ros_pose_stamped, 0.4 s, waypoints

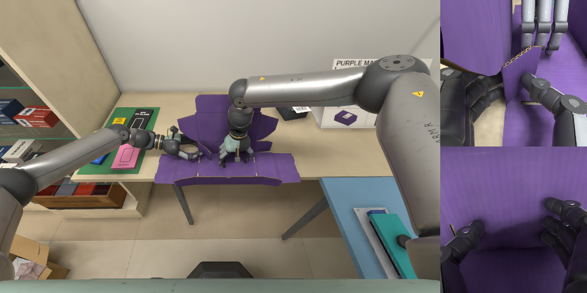R 538 -59 18, -1 1 -100, -2 100 1, 70, tips 0 -45 145, 23 43 146, 0 43 147, -23 43 147. L 578 79 38, 3 -95 -31, -100 -1 -8, 17, tips 0 17 143, 23 -20 146, 0 -18 145, -23 -17 145. Base. Head 0 50. Camera 129 1 591, 64 0 -77, 0 -100 0
right_pose: {position: {x: 0.5375, y: -0.0588, z: 0.0185}, orientation: {x: 0.010, y: -1.000, z: -0.005, w: 0.006}}
right_gripper: {position: 0.0698}
right_thumb: {thumb_x: 0.0000, thumb_y: -0.0448, thumb_z: 0.1453}
right_index: {index_x: 0.0230, index_y: 0.0433, index_z: 0.1464}
right_middle: {middle_x: 0.0000, middle_y: 0.0428, middle_z: 0.1469}
right_ring: {ring_x: -0.0230, ring_y: 0.0428, ring_z: 0.1467}
left_pose: {position: {x: 0.5782, y: 0.0792, z: 0.0378}, orientation: {x: 0.557, y: -0.585, z: 0.439, w: 0.393}}
left_gripper: {position: 0.0173}
left_thumb: {thumb_x: 0.0000, thumb_y: 0.0166, thumb_z: 0.1426}
left_index: {index_x: 0.0230, index_y: -0.0199, index_z: 0.1460}
left_middle: {middle_x: 0.0000, middle_y: -0.0184, middle_z: 0.1452}
left_ring: {ring_x: -0.0230, ring_y: -0.0168, ring_z: 0.1449}
base: {forward: 0.0000, left: 0.0000, turn_left: 0.000}
head: {pan: -0.001, tilt: 0.872}

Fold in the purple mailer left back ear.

right_pose: {position: {x: 0.5353, y: -0.0610, z: 0.0068}, orientation: {x: 0.014, y: -1.000, z: 0.000, w: 0.014}}
right_gripper: {position: 0.0719}
right_thumb: {thumb_x: 0.0000, thumb_y: -0.0472, thumb_z: 0.1451}
right_index: {index_x: 0.0230, index_y: 0.0432, index_z: 0.1467}
right_middle: {middle_x: 0.0000, middle_y: 0.0435, middle_z: 0.1466}
right_ring: {ring_x: -0.0230, ring_y: 0.0485, ring_z: 0.1472}
left_pose: {position: {x: 0.5778, y: 0.1188, z: 0.0405}, orientation: {x: 0.568, y: -0.592, z: 0.423, w: 0.385}}
left_gripper: {position: 0.0376}
left_thumb: {thumb_x: 0.0000, thumb_y: 0.0282, thumb_z: 0.1449}
left_index: {index_x: 0.0230, index_y: -0.0277, index_z: 0.1464}
left_middle: {middle_x: 0.0000, middle_y: -0.0257, middle_z: 0.1464}
left_ring: {ring_x: -0.0230, ring_y: -0.0257, ring_z: 0.1465}
base: {forward: 0.0000, left: -0.0001, turn_left: 0.000}
